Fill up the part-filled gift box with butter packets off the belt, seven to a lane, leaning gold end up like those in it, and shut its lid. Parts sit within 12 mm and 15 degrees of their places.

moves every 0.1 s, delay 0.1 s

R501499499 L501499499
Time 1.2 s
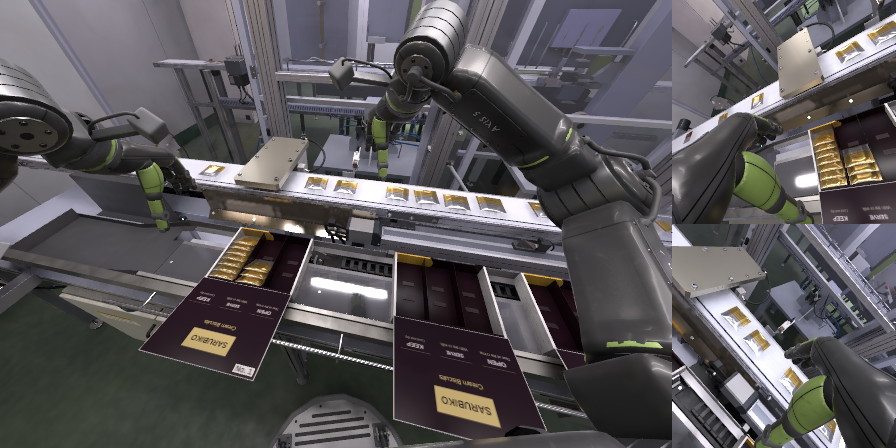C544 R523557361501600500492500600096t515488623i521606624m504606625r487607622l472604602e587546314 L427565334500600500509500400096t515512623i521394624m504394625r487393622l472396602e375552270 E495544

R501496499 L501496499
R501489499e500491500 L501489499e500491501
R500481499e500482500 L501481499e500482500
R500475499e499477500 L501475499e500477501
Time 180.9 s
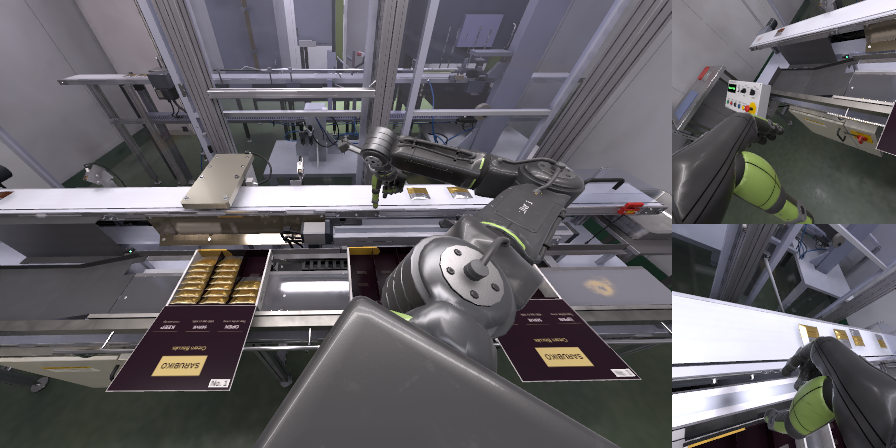C545 R538606386497600492564508577029t515516624i515578625m506543574r490540567l479539559e588558331 L376566240500600500583500444096t515512623i521394624m504394625r487393622l472396602e391555160 E444545

R557504520503533498500e503505495
R556504520503533498500 Le500502500
R555507521503533497500
R552510522503533497500
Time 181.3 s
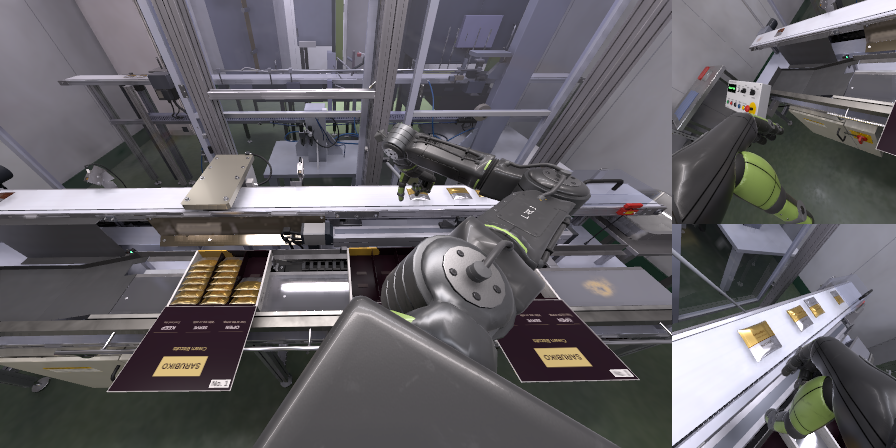C545 R559609394497600497590504543029t515516624i515578625m506543574r490540567l479539559e589560329 L375567240500600500583500444096t515512623i521394624m504394625r487393622l472396602e391556160 E444545

R537516519502528498500e488501515
R518520515501520498500
R505514508501510499500
R500504502501503499500
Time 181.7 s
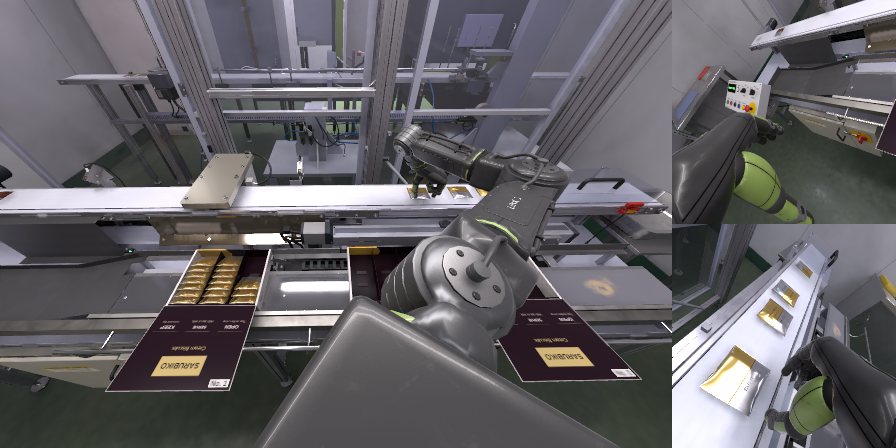C545 R576616403500600500600500501029t515516624i515578625m506543574r490540567l479539559e585559334 L376566240500600500583500444096t515512623i521394624m504394625r487393622l472396602e391556161 E444545

hold
hold
hold
hold
R499499500
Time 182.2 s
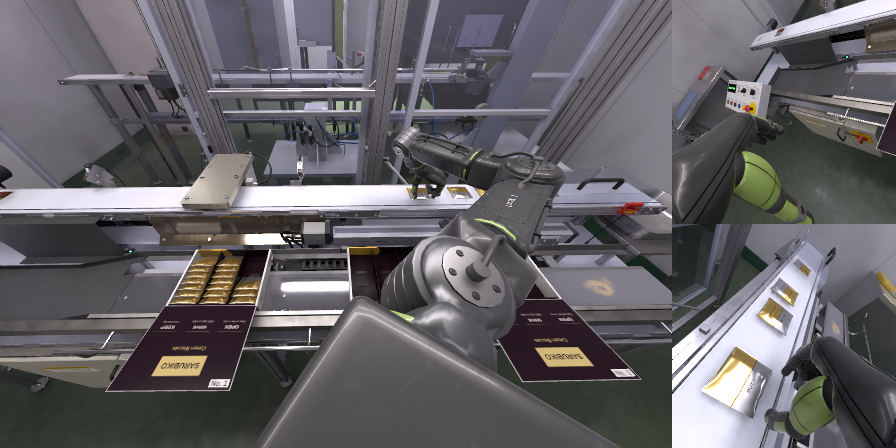C545 R576617403501600501600499500029t515516624i515578625m506543574r490540567l479539559e584559336 L375566240500600500583500444096t515512623i521394624m504394625r487393622l472396602e391556161 E444545

R498499500
hold
R499499499
hold
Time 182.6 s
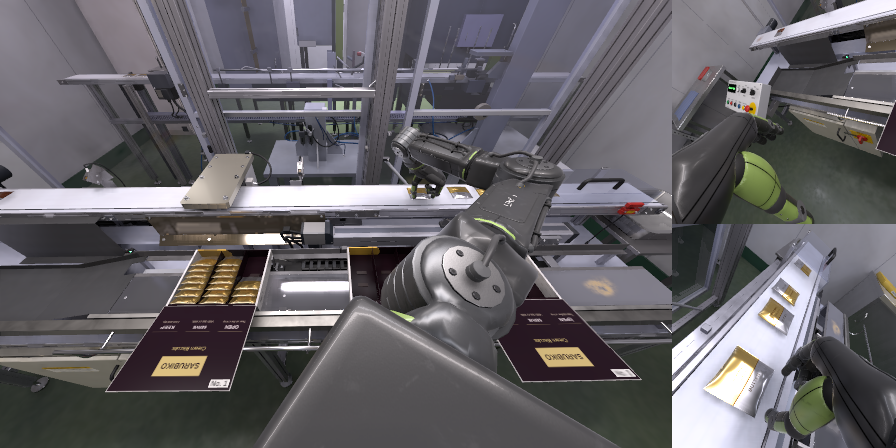C545 R576617403501600501600499500029t515516624i515578625m506543574r490540567l479539559e584558336 L375566240500600500583500444096t515512623i521394624m504394625r487393622l472396602e391556161 E444545

hold
R499505498499501500500
R499510498499502501500
R499508500
R500504502
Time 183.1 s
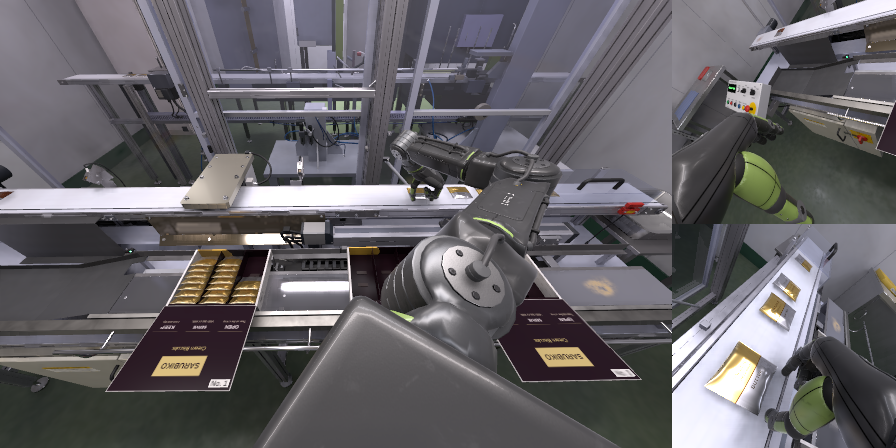C545 R576620403500600500600500498029t515516624i515578625m506543574r490540567l479539559e583558336 L375566240500600500583500444096t515512623i521394624m504394625r487393622l472396602e391556161 E444545

R500501504
R500499507
R499498513500499500500
R500499519
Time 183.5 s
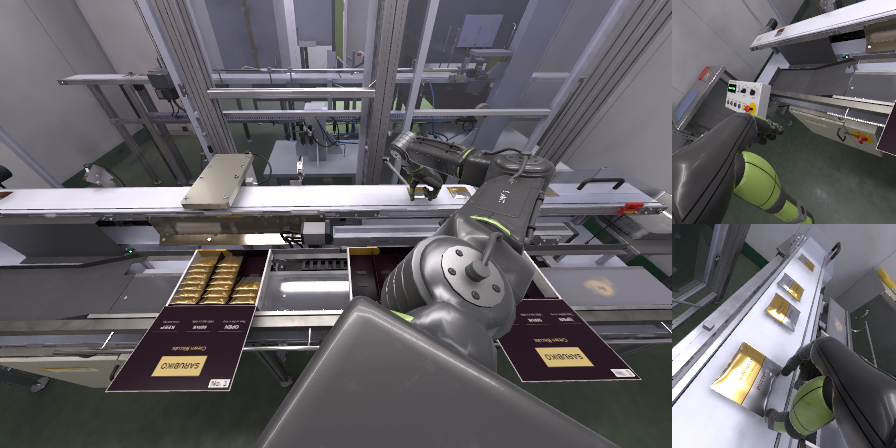C545 R576621405500600500600500498029t515516624i515578625m506543574r490540567l479539559e581558338 L375566240500600500583500444096t515512623i521394624m504394625r487393622l472396602e391556161 E444545

R500499521500499500500
R499498520
R499498514
R500499508501499499500
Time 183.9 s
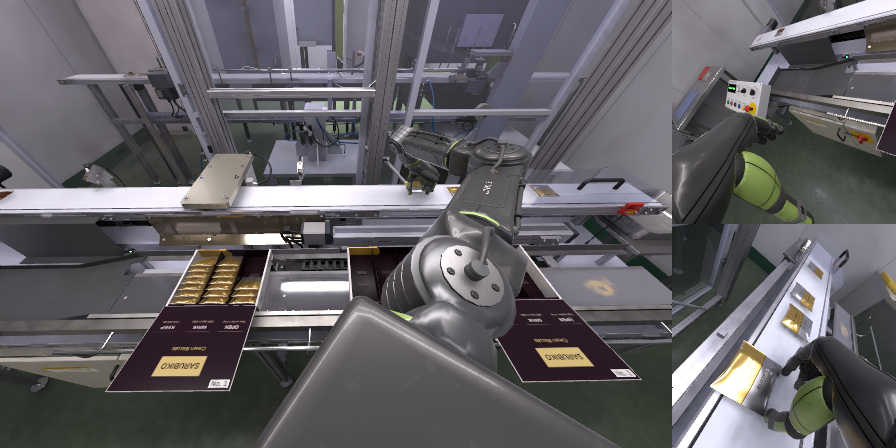C545 R576621415500600499600500500029t514516624i515578625m506543574r490540567l479539559e575556344 L375566240500600500583500444096t515512623i521394624m504394625r487393622l472396602e391556160 E444545

R500501502
R500502499500500500500
Rt501500500
hold
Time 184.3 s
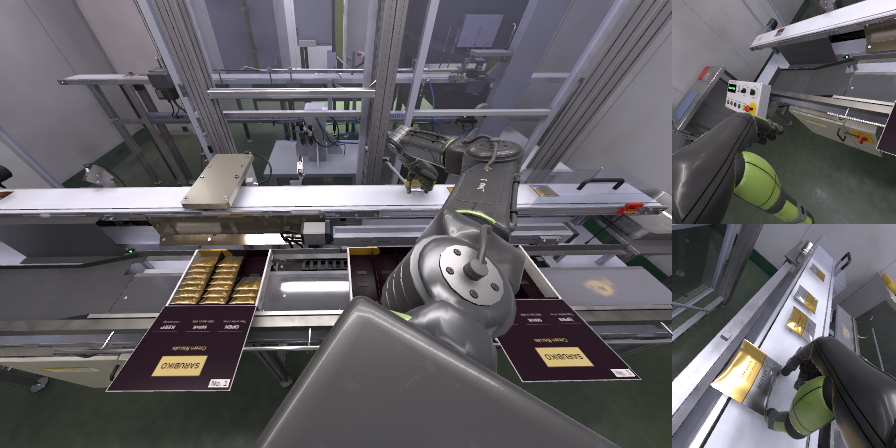C545 R576621417500600500600500500029t515516624i515578625m506543574r490540567l479539559e572555346 L375566240500600500583500444096t515512623i521394624m504394625r487393622l472396602e391556161 E444545

Rt500499500
hold
Rt500492500i500506500
R501497498t501479500i500520500
R501493498t501476499i501523499
R500489501t500486499i500513499
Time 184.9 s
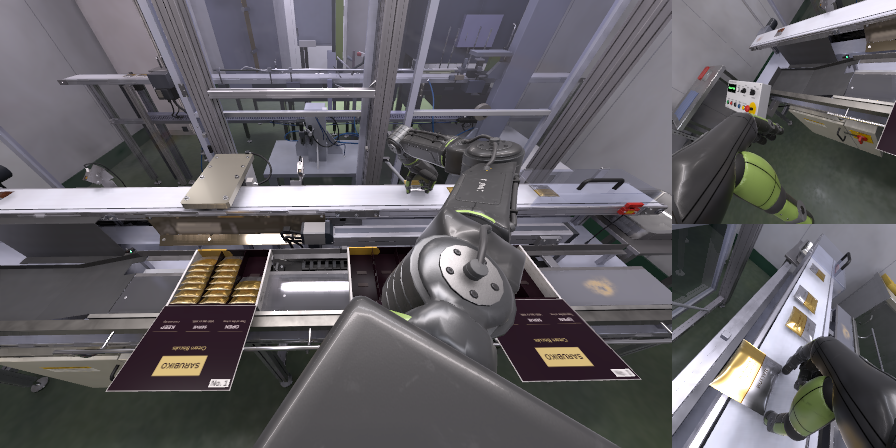C545 R576621416500600499600500500041t515509624i515585626m506543574r490540567l479539559e573555346 L376566240500600500583500444096t515512623i521394624m504394625r487393622l472396602e391556161 E444545

R499489505501500500500t500499500i500501500
R499492512i499496501
R499496518502500499500
R499499521t500502500i500498500
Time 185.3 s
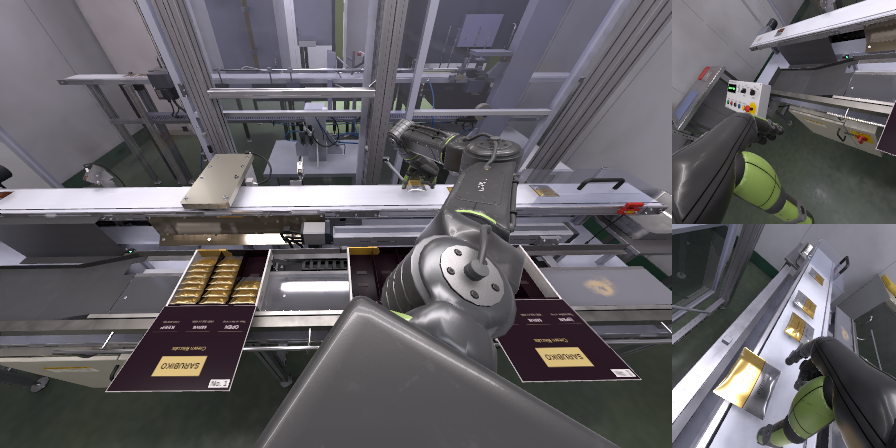C545 R576618418500600500600500500059t515496624i515597625m506543574r490540567l479539559e571554347 L375566240500600500583500444096t515512623i521394624m504394625r487393622l472396602e391556160 E444545

R499499523
R499500521502500499500
R499501517
R500504511
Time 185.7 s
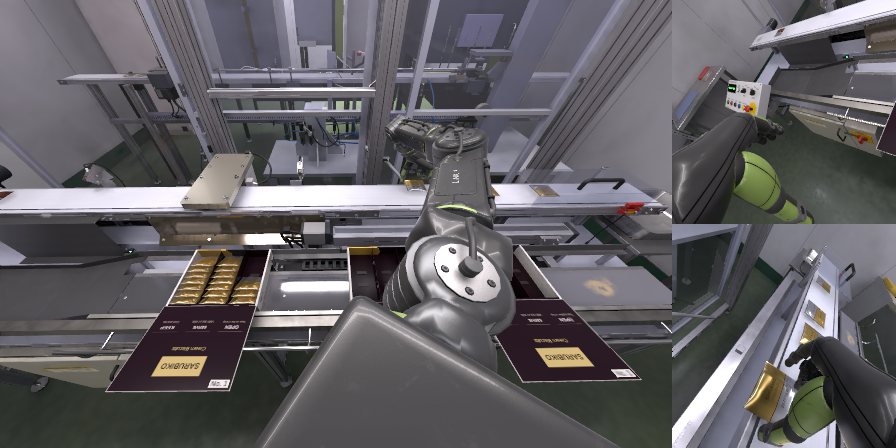C545 R576618429501600502600499500055t515499624i515594625m506543574r490540567l479539559e559553353 L375566240500600500583500444096t515512623i521394624m504394625r487393622l472396602e391556160 E444545

R499506506
R500508502
R500509500
R500505498
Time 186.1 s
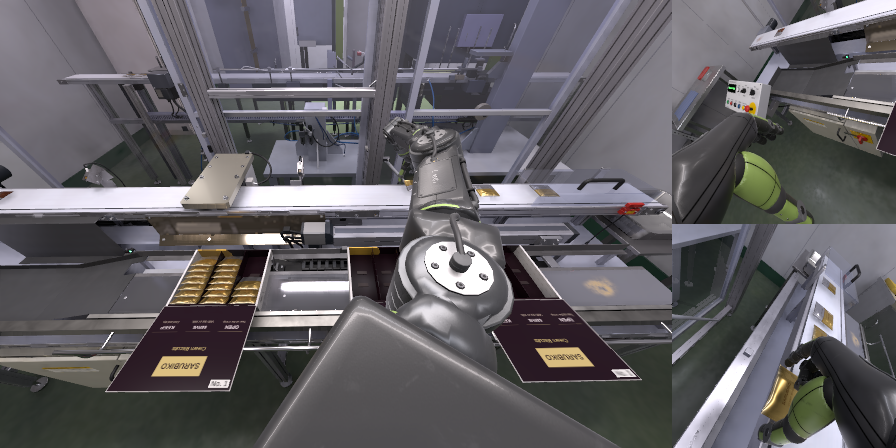C545 R576621433502600503600498500055t515499624i515594625m506543574r490540567l479539559e551555356 L375566240500600500583500444096t515512623i521394624m504394625r487393622l472396602e391556160 E444545

hold
hold
Rt499506500i500494500
Ri500489500
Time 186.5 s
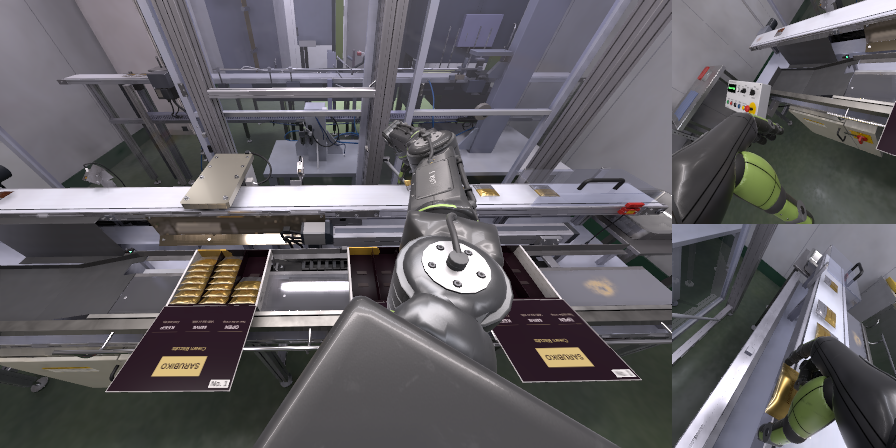C545 R576622433502600503600498500055t516499624i515595625m506543574r490540567l479539559e550556356 L375566240500600500583500444096t515512623i521394624m504394625r487393622l472396602e391556160 E444545

Rt500506500i500495500
Rt500506500i500495500
Rt500504500i500497500m500500499r500500499
Rt499505500i500495500m500500497r500500497l500500498
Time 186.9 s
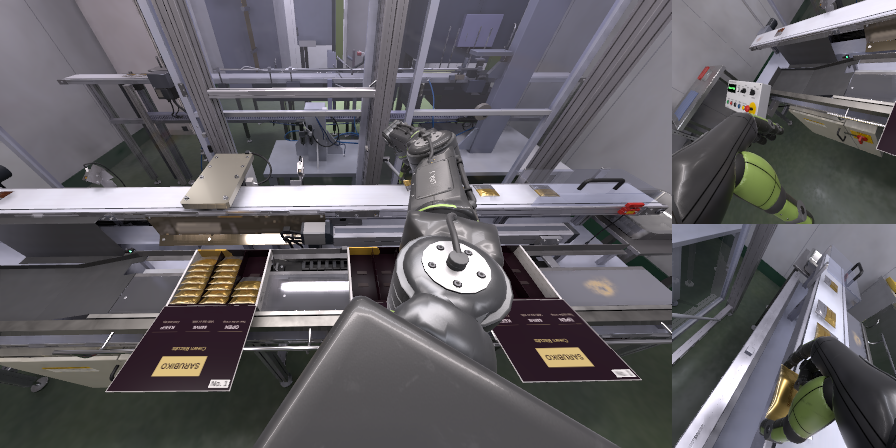C545 R576622433502600503600498500046t516504624i515587625m506543574r490540567l479539559e550556356 L375566240500600500583500444096t515512623i521394624m504394625r487393622l472396602e391556160 E444545

Ri500494500
R501496499t499505500m500500497r500500497l500500497
R501492498m500500497r500501497
R500486493
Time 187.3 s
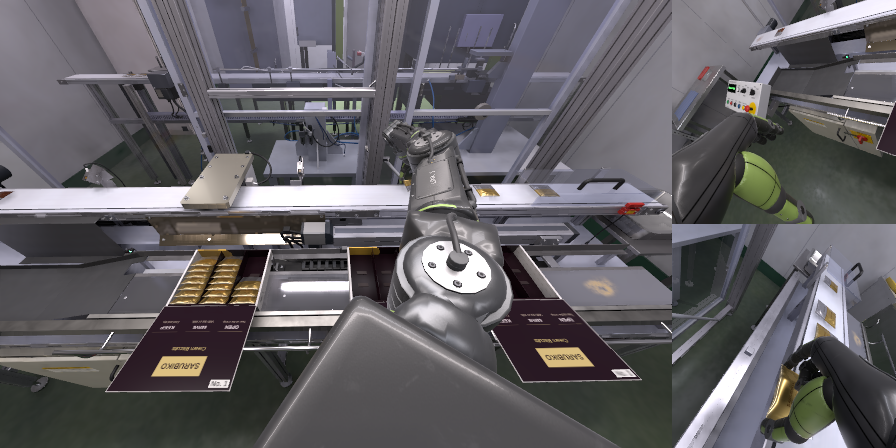C545 R576622433502600503600498500045t515505624i515586625m506543572r490540564l478539557e550556356 L375566240500600500583500444096t515512623i521394624m504394625r487393622l472396602e391556160 E444545

R500481486
R501481481
R501485479t501505500m500500499r500501499l501501499
R501491486
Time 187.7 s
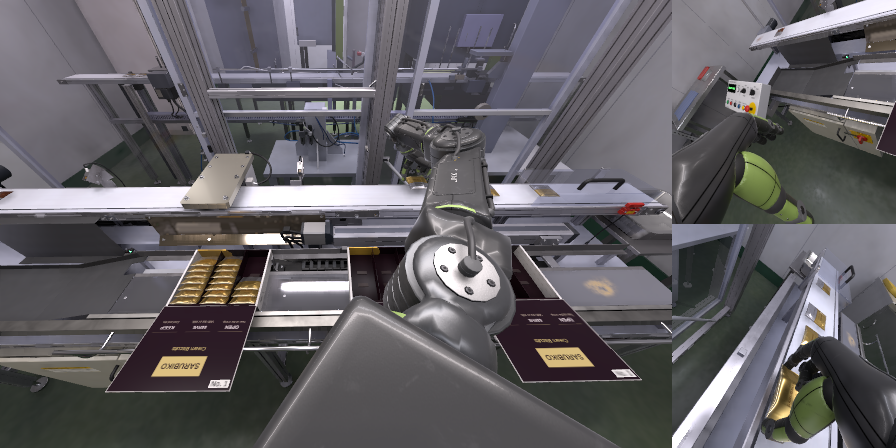C545 R576616428502600503600498500044t515505624i515586625m506543569r490541561l478539556e561553352 L376566240500600500583500444096t515512623i521394624m504394625r487393622l472396602e391556160 E444545

hold
R499499499
hold
R500498496500499500500
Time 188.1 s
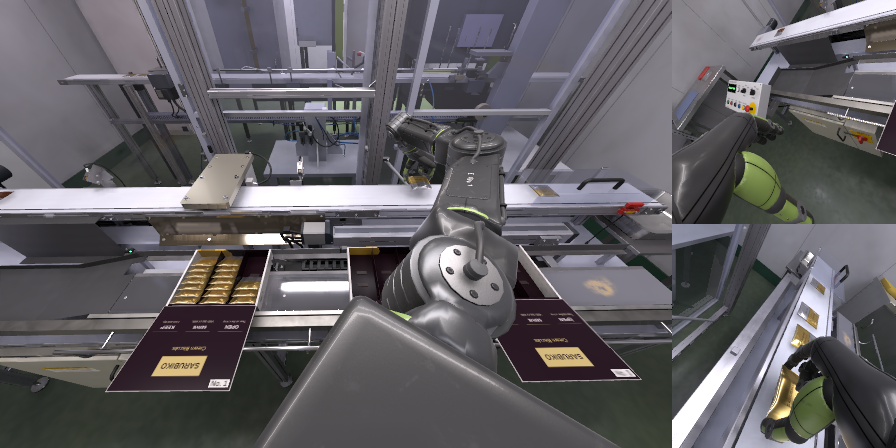C545 R576614425502600503600498500044t515506624i515586625m506543568r490542561l479540555e566553350 L375566240500600500583500444096t515512623i521394624m504394625r487393622l472396602e391556160 E444545

R501494486500495500500
R501490474501491501500
R498487463501485501500
R493485457501481500500
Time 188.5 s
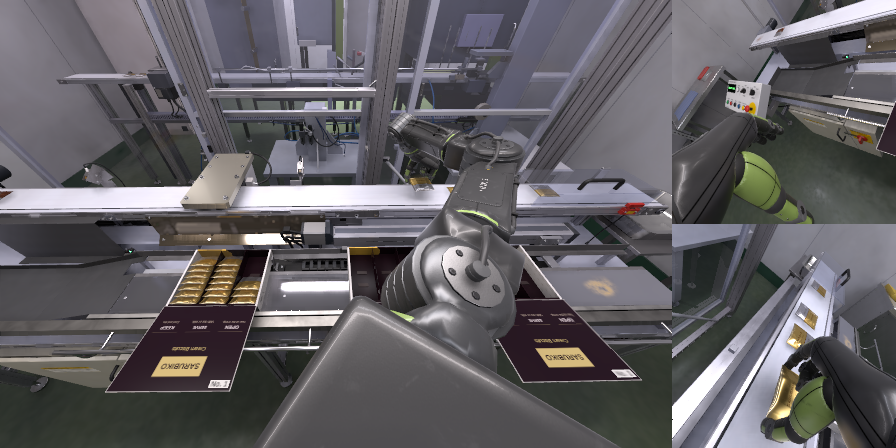C545 R576613420501600503600499507044t515506624i515586625m506543568r490542561l479540555e574555344 L375566240500600500583499444096t515512623i521394624m504394625r487393622l472396602e391556160 E444545

R480486461500477500500e531513467
R461490470498471501500
R446493478496467501500
R440495482496467501500
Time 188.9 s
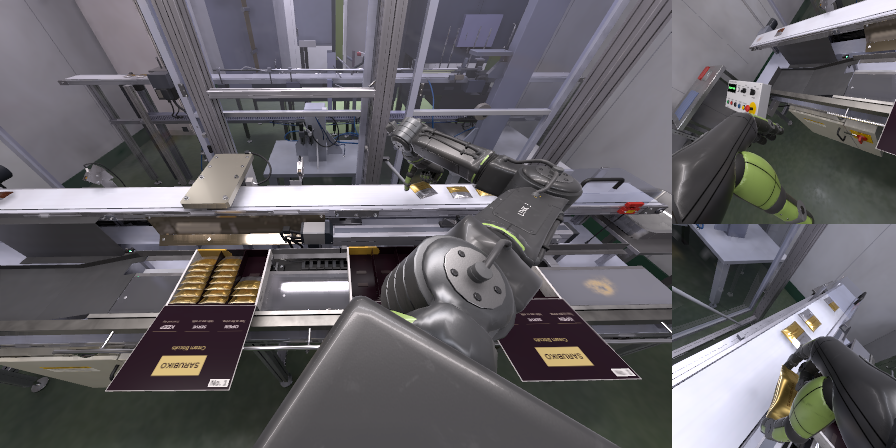C545 R569607405500600505594499535044t515506624i515586625m506543568r490542561l479540555e588560330 L375566240500600500583500444096t515512623i521394624m504394625r487393622l472396602e391556161 E444545

R438495484496467501500
R439495483496467501500
R439494483496467501500e492499510
R439494482496467501500e487500514
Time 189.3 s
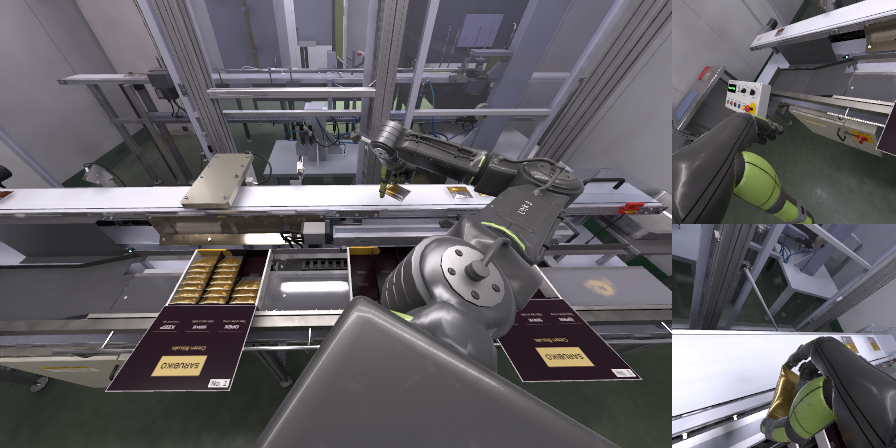C545 R541605397498600498561503580044t515506624i515586625m506543568r490542561l479540555e587559332 L376566240500600500583500444096t515512623i521394624m504394625r487393622l472396602e391555161 E444545

R440494483496467501500
R441496482496468501500
R442499480496468503500
R443505477495468505500
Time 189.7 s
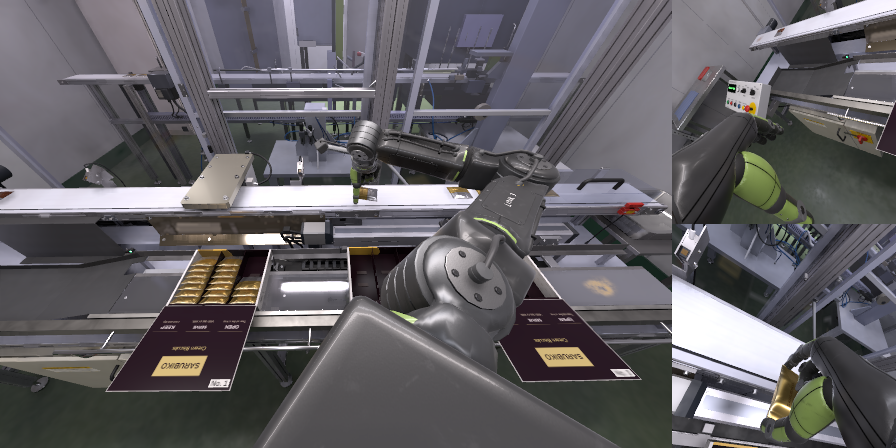C545 R518603391499600492522508597044t515506624i515586625m506543568r490542561l479540555e581557339 L376566240500600500583500444096t515512623i521394624m504394625r487393622l472396602e391556161 E444545

R446510474494470507500
R448513472494471508500
R449514470493471509500
R449514471493471509500
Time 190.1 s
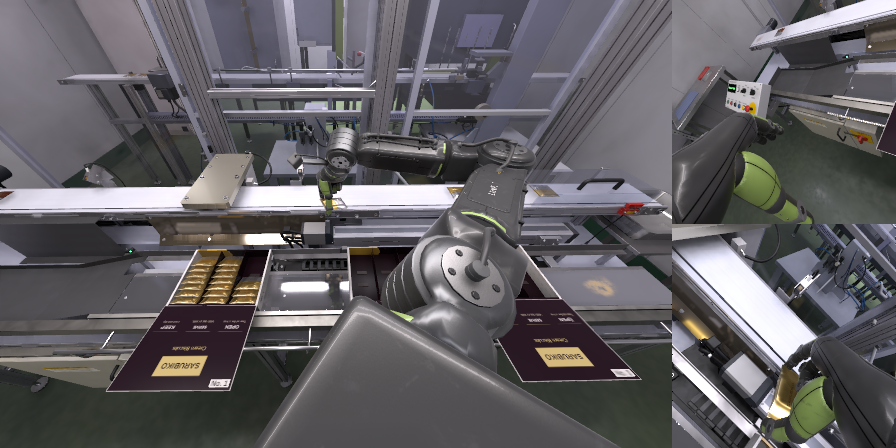C545 R494606380497599484475515596044t515506624i515586625m506543568r490542561l479540555e574554345 L376566240500600500583500444096t515512623i521394624m504394625r487393622l472396602e391556161 E444545

R448515471493471509500
R448516471493471509500
R448515471493471509500e462494518 Le499500500
R448515471493471509500
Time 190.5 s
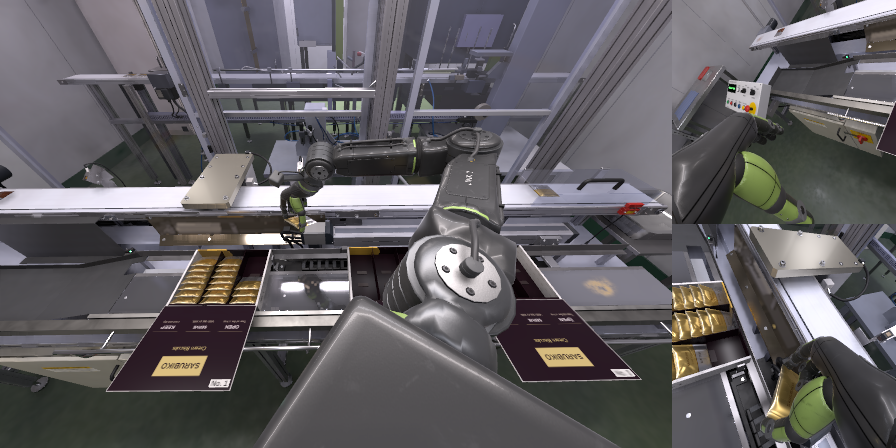C545 R468614366495595471430518569044t515506624i515586625m506543568r490542561l479540555e562552352 L376566240500600500583500444096t515512623i521394624m504394625r487393622l472396602e391556161 E444545

R447514472493471510500
R448517471493471510500
R458521474489475510500
R473530479481480509500
